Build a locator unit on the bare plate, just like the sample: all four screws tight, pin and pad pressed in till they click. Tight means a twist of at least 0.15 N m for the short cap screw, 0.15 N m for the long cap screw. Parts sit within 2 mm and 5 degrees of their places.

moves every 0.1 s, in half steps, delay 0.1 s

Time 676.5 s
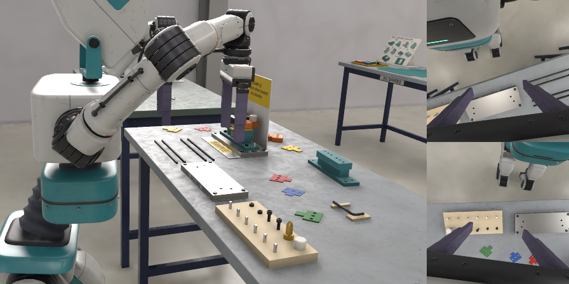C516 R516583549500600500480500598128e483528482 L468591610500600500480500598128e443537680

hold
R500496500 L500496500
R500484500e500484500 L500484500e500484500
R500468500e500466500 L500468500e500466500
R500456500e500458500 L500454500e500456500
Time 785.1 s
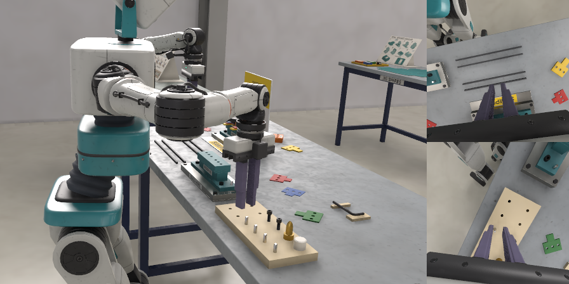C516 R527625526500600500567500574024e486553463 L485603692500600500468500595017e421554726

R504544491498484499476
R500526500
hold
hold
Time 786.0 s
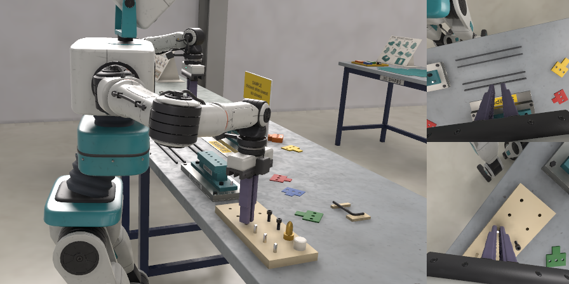C516 R527631525500600500562500579007e486555462 L485603692500600500468500595017e421554726

R496432509500498500500e504476506
R485430548500488500500
R475444591499476502500
R469460615499468502500
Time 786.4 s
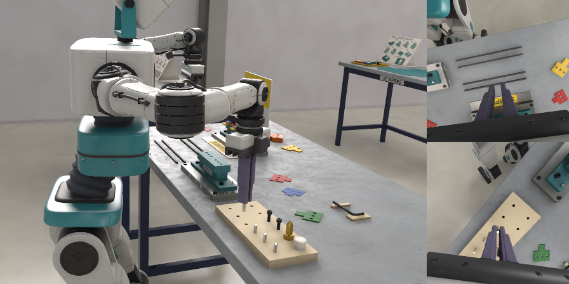C516 R524617536500600500554500584007e493549467 L485603692500600500468500595017e421555726

R466472622502464501500
R466478624502460501500e581468595
R464478623502456501500
R466478624502454501500
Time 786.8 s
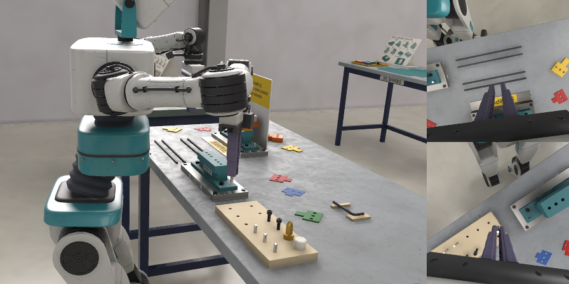C516 R516611563500600499526501597007e512542489 L485603692500600500468500595017e421554726

R465480626502452501500
R465480626502454501500
R466478624503456499500e527480627
R466478622504458500500e513480624
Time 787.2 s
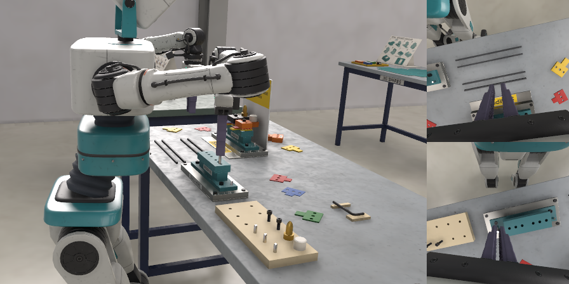C516 R509607591500600499490501600007e522538518 L485603692500600500468500595017e421554726

R467482620502462501500
R469490610502470501500
R474500593503476499500
R486518563504484500500
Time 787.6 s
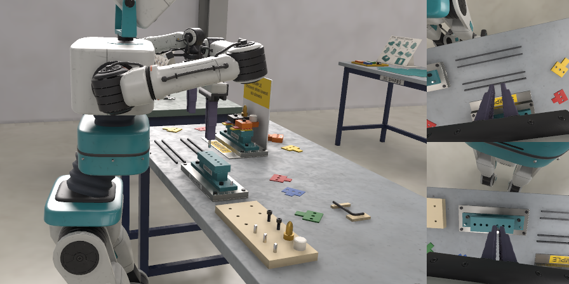C516 R501604615500600499466501594007e521537543 L485603692500600500468500595017e421554726

R495530535
R499522513502498501500
R500508504
hold
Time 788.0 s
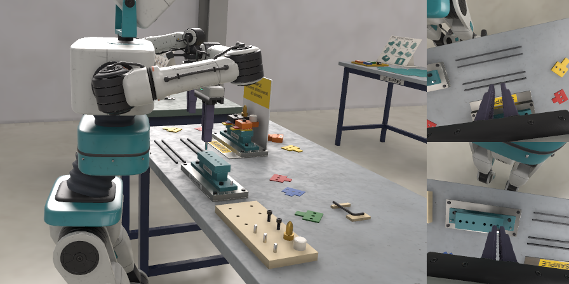C516 R500609619500600500463500593007e521540547 L485603692500600500468500595017e421554726

hold
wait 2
R503506499
R505512498
R503516499
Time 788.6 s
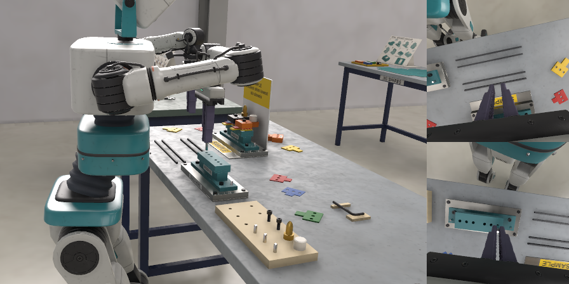C516 R501610619500600500463500593007e521540547 L485603692500600500468500595017e421554726

R500514500
R500508500
hold
hold
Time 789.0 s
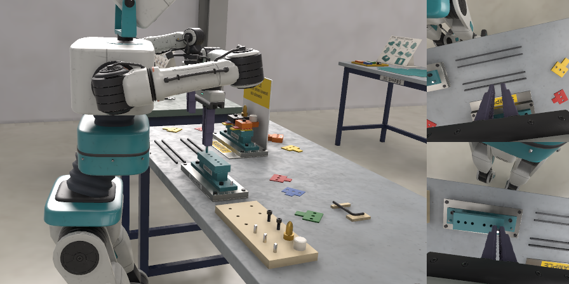C516 R501612619499600500463500593007e521542547 L485603692500600500468500595017e421554726

hold
R502514501
R502524501501500498510
R501516498
R501504498
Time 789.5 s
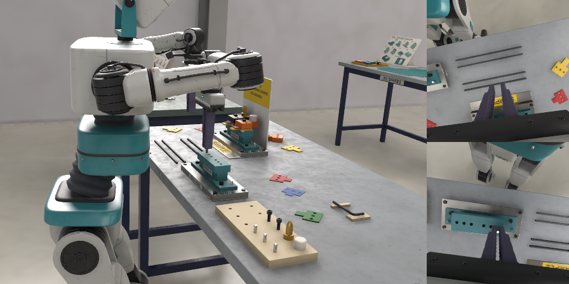C516 R501615619500600500463500593007e522543547 L485603692500600500468500595017e421554726

hold
hold
hold
hold
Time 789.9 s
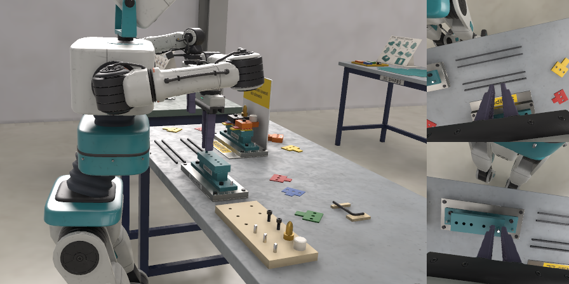C516 R501615619500600500463500593017e522543547 L485603692500600500468500595017e421554726

hold
R500496500500500500507
R502468494
R506444481
R518458438
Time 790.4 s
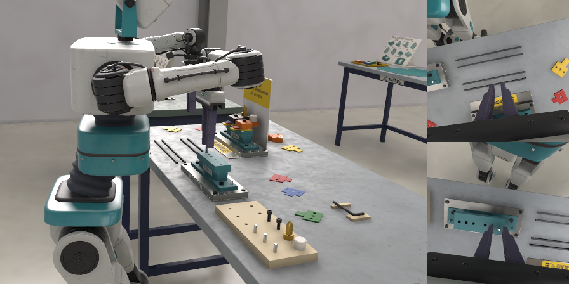C516 R502609617500600501463500593024e522540544 L485603692500600500468500595017e421554726

R531486396
R535506378e505502375
R536516377
R536518377
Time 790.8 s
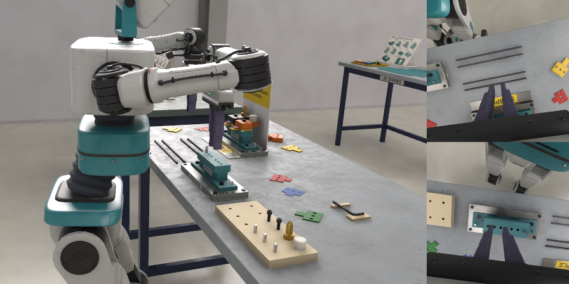C516 R509608592501600501463499593024e522540517 L485603692500600500468500595017e421554726

R537520375
R537522375
R536522377
R536520377e433516392
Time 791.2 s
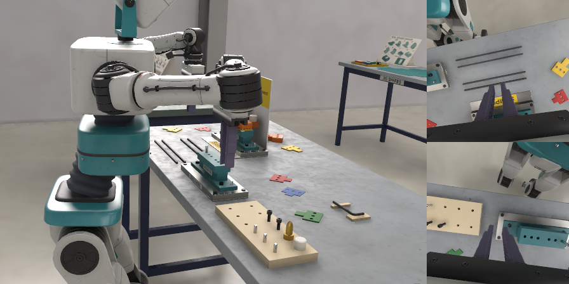C516 R517613565500600502463499593024e512546489 L485603692500600500468500595017e421554726

R537520375
R536520377
R536520377
R536522377
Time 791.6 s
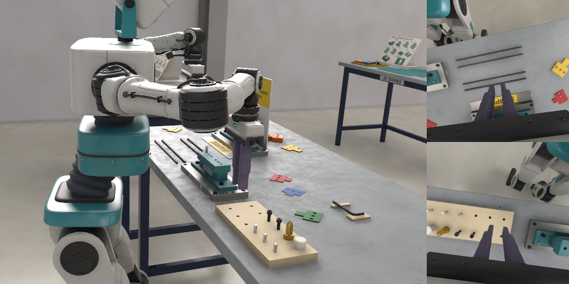C516 R525617537500600501463499593024e494551468 L485603692500600500468500595017e421555726

R534526382
R530536402
R523546427
R511550461
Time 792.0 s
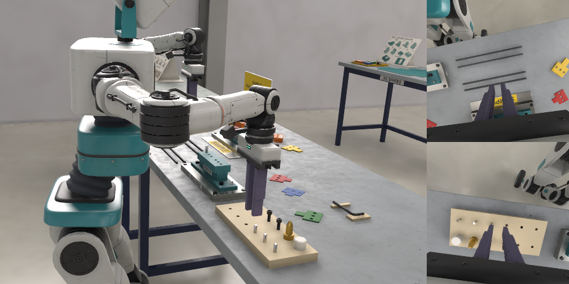C516 R531625515500600501463499593024e480555459 L485603692500600500468500595017e421555726

R504544489496500499476
R502526501e506500500
Re504496500
hold
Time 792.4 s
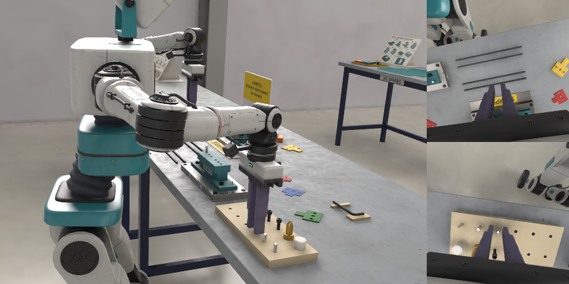C516 R532631514500600500463500593024e480556459 L485603692500600500468500595017e421554726

hold
R500500500
hold
hold
R500470500
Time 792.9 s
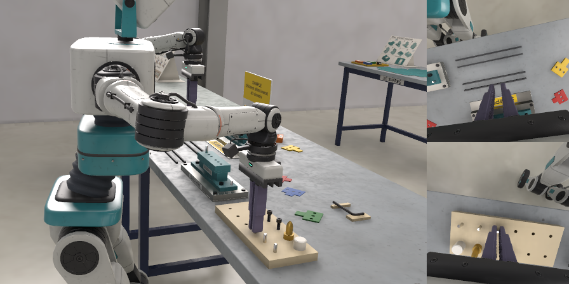C516 R532631514500600500463500593006e480556459 L485603692500600500468500595017e421554726

R498440506
R489434539
R479442575
R473458599e561476535
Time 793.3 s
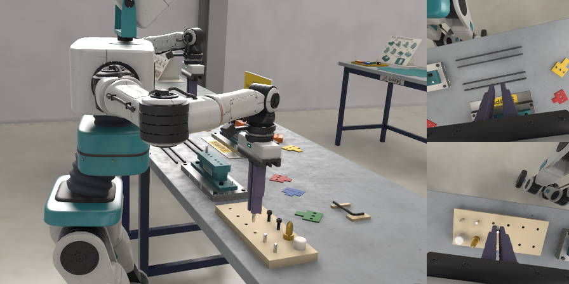C516 R529618523501600500463501593006e485553462 L485603692500600500468500595017e421554726

R470472608e573474550
R468478612e577480561
R468482614e576480569
R468482614e572476578
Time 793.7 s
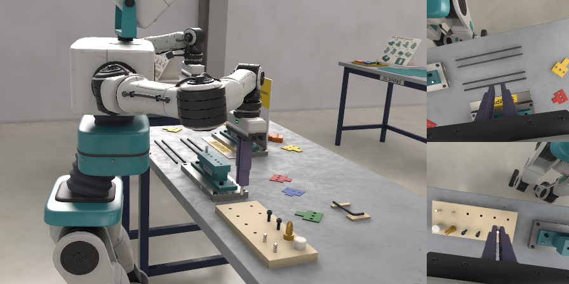C516 R522612547501600499463501593006e502547476 L485603692500600500468500595017e421554726

R468480612e567474587
R468480612e561476600
R468482612e553478605
R468480614e543478608
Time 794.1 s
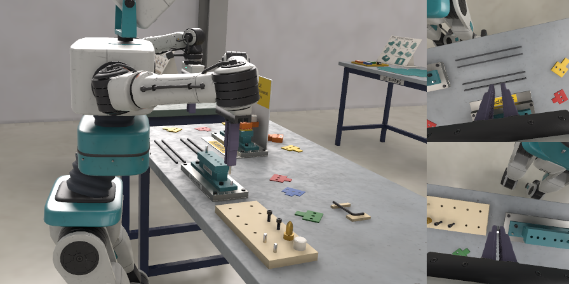C516 R515608572500600499463501593006e517542498 L485603692500600500468500595017e421554726

R468480612e532478608
R469482610e522480612
R470486608e513484608
R472494597e504488592
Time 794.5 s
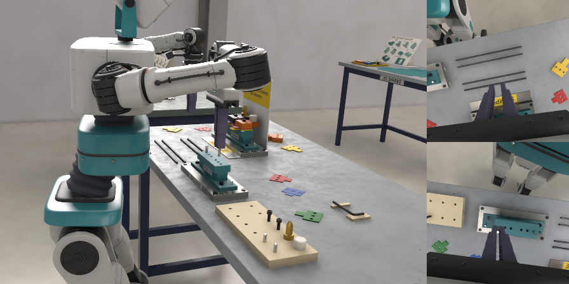C516 R508604597500600499463501593006e522537524 L485603692500600500468500595017e421554726

R477504579e499498577
R486518551
R494530526
R501522509
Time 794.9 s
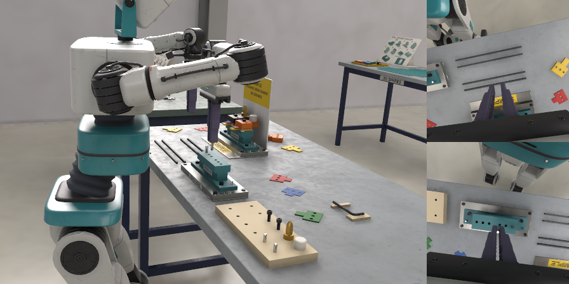C516 R505608610500600499463501593006e522538537 L485603692500600500468500595017e421554726

R502508501502500501500
R500500500
hold
R500500500
R500506500
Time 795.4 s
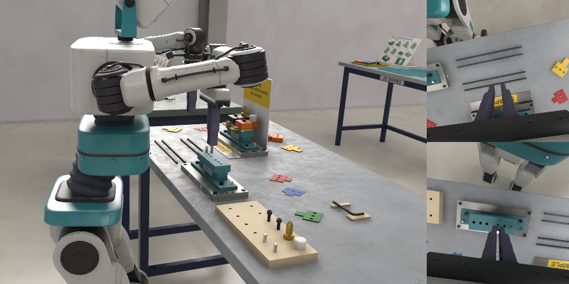C516 R505609610500600500463500593006e523539537 L485603692500600500468500595017e421554726

R500514500
R500516500
R500514500
hold
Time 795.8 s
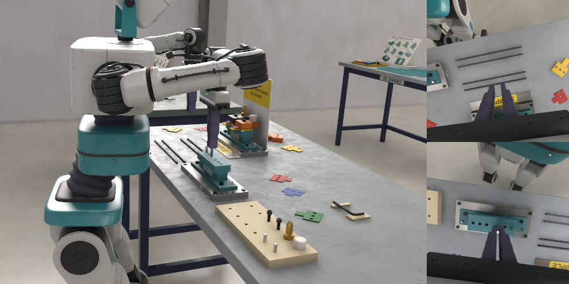C516 R505611610500600500463500593006e523540537 L485603692500600500468500595017e421554726

hold
hold
R500514500
R500524500500500500510
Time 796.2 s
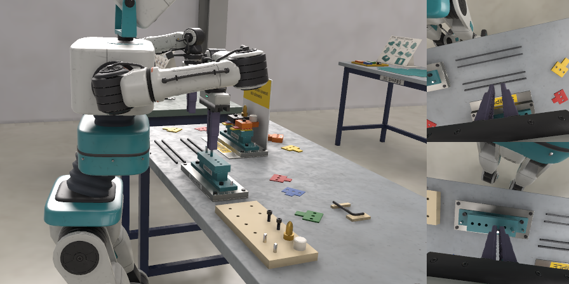C516 R505612610500600500463500593006e523541537 L485603692500600500468500595017e421554726

R500516500
R500504500
hold
hold
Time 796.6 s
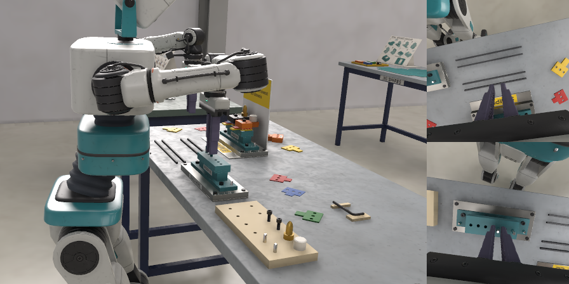C516 R505615610500600500463500593016e523542537 L485603692500600500468500595017e421554726

hold
R500494500500500500507
R501470498
R505448487
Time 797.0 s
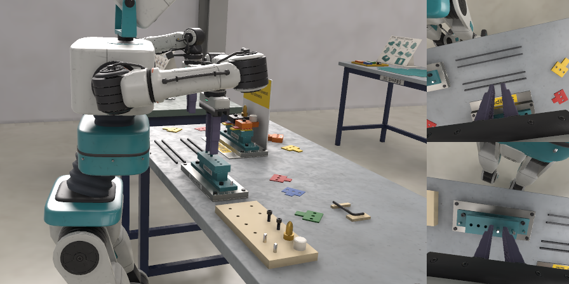C516 R505612610500600500463500593023e523541537 L485603692500600500468500595017e421554726

R516458448
R526480407
R534500389
R534512387e483510379
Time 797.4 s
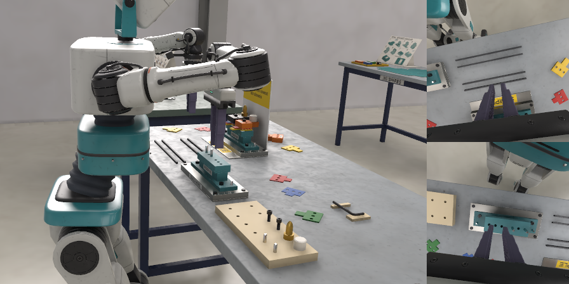C516 R510607592500600501463499593023e522540518 L485603692500600500468500595017e421554726

R532518386
R532518386
R534518387
R534518387
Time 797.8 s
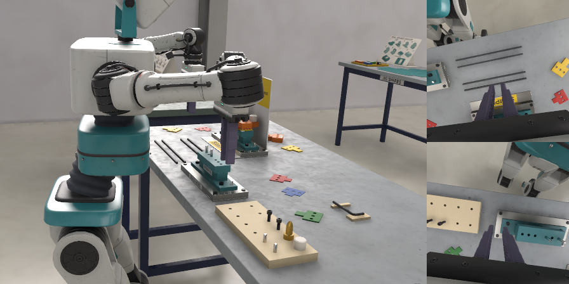C516 R517611567500600501463499593023e514544491 L485603692500600500468500595017e421554726

R534518387
R534518387e430516412
R534518387e427516424
R534518389e427516434
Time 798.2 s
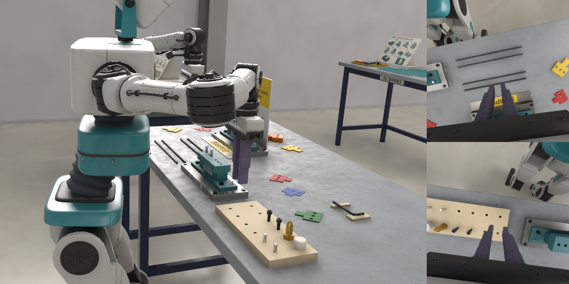C516 R525615542500600501463499593023e498549471 L485603692500600500468500595017e421554726

R534518387
R534518389
R533520390
R533524397
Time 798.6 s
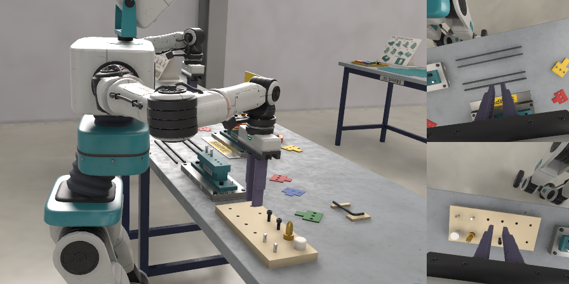C516 R532619516500600501463499593023e482553460 L485603692500600500468500595017e421554726

R526534418
R518544443
R509546471
R501542492498500499476
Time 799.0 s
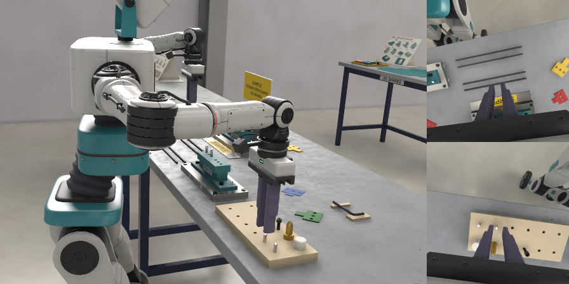C516 R536628503500600501463499593023e476555457 L485603692500600500468500595017e421554726

R500524500
hold
hold
hold
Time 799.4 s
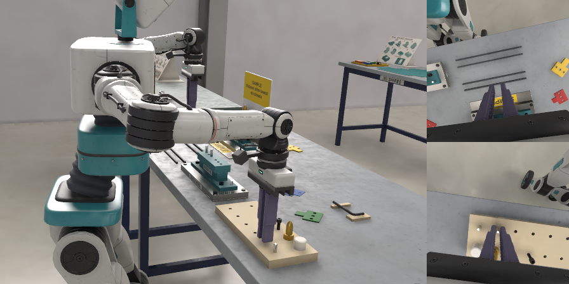C516 R536631503500600500463500593007e477556458 L485603692500600500468500595017e421554726

hold
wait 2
R500468500
R499438508
R487432542
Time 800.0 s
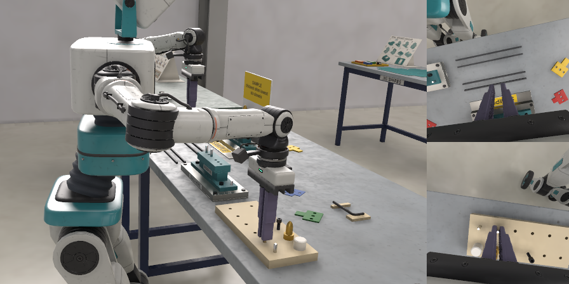C516 R536626503500600500463500593006e476555457 L485603692500600500468500595017e421554726

R476444581e538482519
R472460603e551478524
R468472612
R465480615
